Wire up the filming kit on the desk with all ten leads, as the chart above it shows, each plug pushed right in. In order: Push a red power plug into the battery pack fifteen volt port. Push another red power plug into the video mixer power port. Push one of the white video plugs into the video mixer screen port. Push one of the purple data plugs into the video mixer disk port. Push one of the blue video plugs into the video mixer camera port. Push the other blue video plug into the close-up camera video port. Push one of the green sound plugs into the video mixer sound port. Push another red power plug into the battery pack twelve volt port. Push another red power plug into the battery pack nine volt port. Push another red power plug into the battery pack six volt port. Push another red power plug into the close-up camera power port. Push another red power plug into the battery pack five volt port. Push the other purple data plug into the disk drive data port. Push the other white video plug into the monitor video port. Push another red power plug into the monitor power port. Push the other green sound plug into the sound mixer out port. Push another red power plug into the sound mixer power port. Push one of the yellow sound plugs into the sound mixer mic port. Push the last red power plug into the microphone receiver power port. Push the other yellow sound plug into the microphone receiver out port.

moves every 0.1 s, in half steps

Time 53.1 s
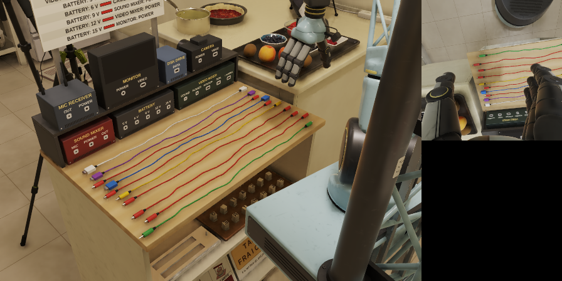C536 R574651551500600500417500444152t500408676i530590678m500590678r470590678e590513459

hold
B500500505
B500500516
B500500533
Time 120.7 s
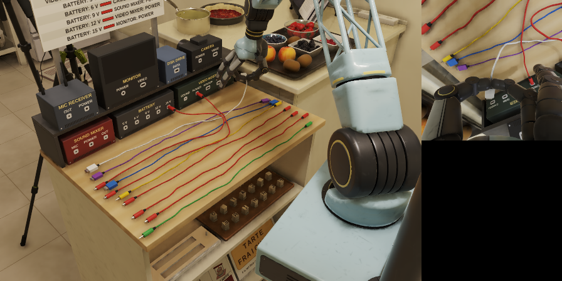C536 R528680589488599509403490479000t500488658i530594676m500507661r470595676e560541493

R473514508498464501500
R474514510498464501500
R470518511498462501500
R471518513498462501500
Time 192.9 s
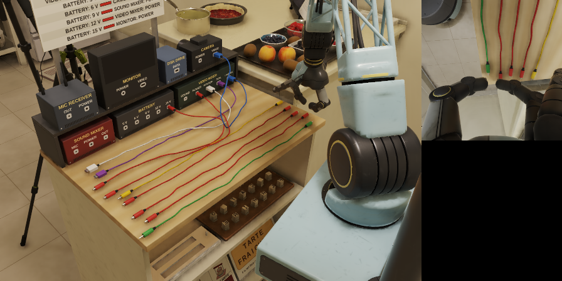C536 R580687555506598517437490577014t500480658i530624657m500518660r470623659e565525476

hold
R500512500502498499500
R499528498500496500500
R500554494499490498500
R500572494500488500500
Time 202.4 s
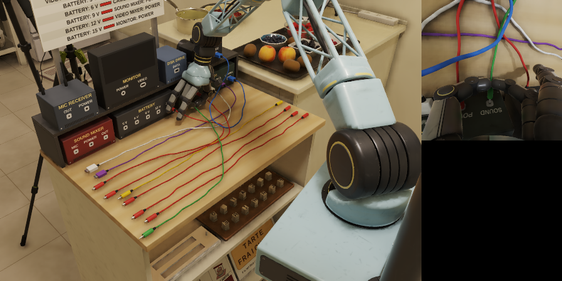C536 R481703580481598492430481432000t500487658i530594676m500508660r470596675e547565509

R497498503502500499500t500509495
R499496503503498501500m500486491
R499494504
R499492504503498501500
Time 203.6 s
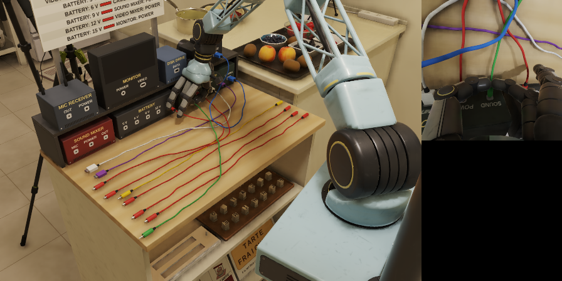C536 R481700582479598495433482428000t500487658i530595676m500508660r470595676e549564509

R496496501501500502500
R494492507503496503500
R489490510507494506500
R486490514
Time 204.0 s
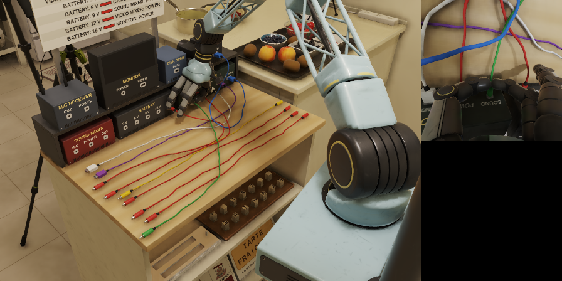C536 R481700582478597495434481427000t500487658i530595676m500508660r470595676e550564509

R482490515504496505500
R485494512
R487494511
hold
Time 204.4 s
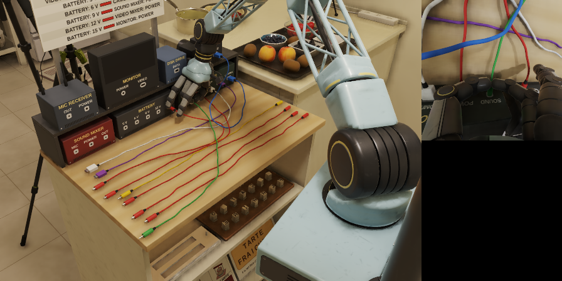C536 R480700583476597496436481426000t500487658i530595676m500509660r470595676e550565509

hold
R491494505
R496494499m500485491
Rt500506496i500508496m500491494r500508496
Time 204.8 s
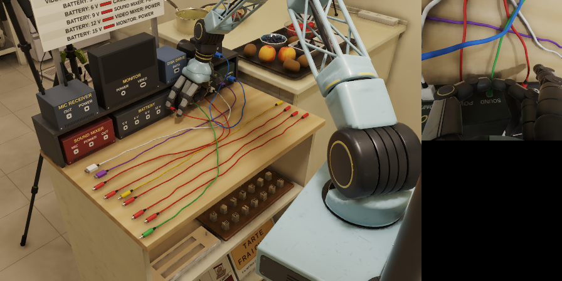C536 R480699583476597496435481426000t500487658i530595676m500508660r470595676e551564509

R496494501t500499498i500520489m500501497r500517491
Rt500494500i500522487m500508500r500522487
R499496503t500494500i500519487m500510500r500519487
R499496504t500494500i500513490r500514489
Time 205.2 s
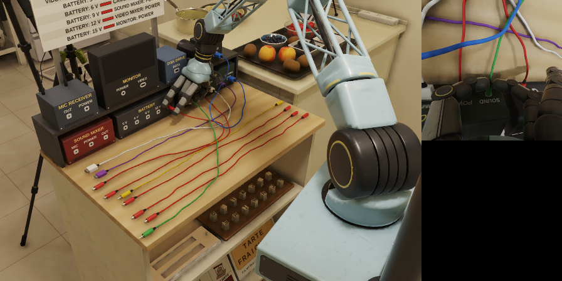C536 R479699582475597496436481426008t500483658i530617663m500514660r470616664e551563509

Rt500495499m500504500
Rt500497499m500501500
R501498497t500500499
R503492497t500501500
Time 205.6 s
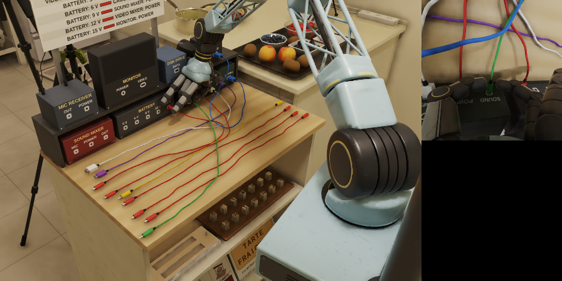C536 R479699583475597497436481426016t500479657i530624658m500518660r470624657e551563509

R505482496t500501501
R502474489
R499468479
R499456462
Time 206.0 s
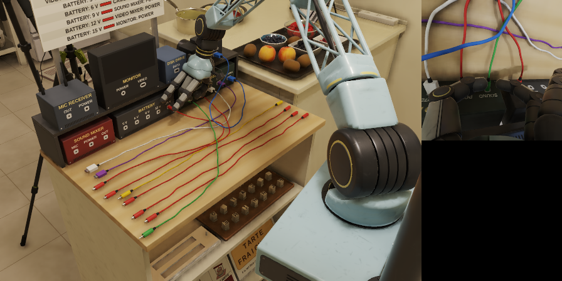C536 R480695582475597497436481426015t500480658i530624658m500518660r470624657e552559507

R504444447
R504426437
R499418432
R485414431499490498500e501430440
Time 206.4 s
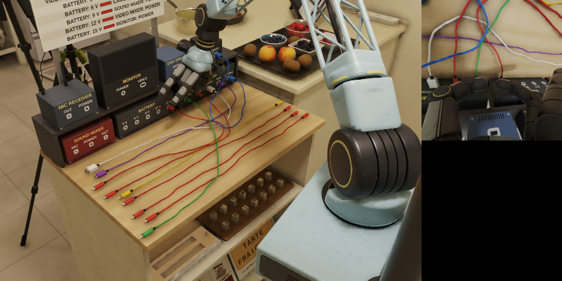C536 R481680569475597497436481426015t500480658i530624658m500518660r470624657e555545497

R473416431499480498500e496442444
R459422428499472498500
R454430425499468498500
R448444421499464498500
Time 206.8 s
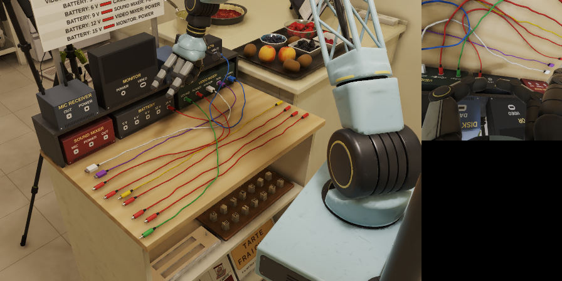C536 R474665554477597494449483415015t500480658i530624658m500518660r470624657e554534485

R445458420499462498500
R443474421499460498500
R444484423501460497500
R447494424502460499500
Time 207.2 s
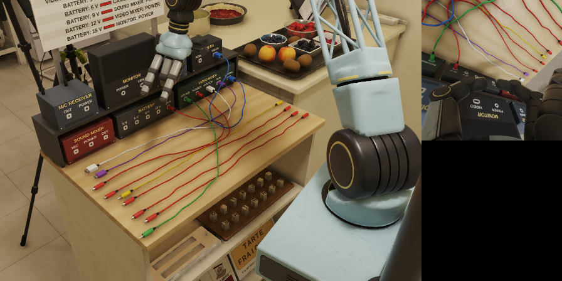C536 R463658537481598489474485405015t500480658i530624658m500518660r470624657e551530480

R447500424502460499500
R450504422500462500500
R450504420500462500500
R453504417502460499500
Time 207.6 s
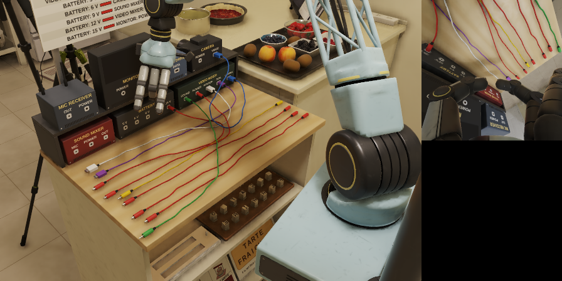C536 R453659521484598486502486401015t500480658i530624658m500518660r470624657e547530478

R454504415502460499500
R456504410502462499500
R458502409503462501500
R459502406503460501500
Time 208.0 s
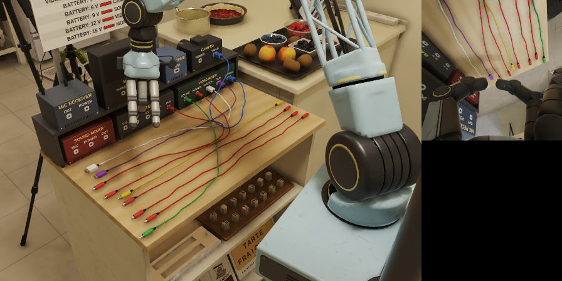C536 R444659503489598484529488405015t500480658i530624658m500518660r470624657e542529475

R461508404500460500500
R456522403500462500500
R457540407501464502500
R459560417501466502500e446524503
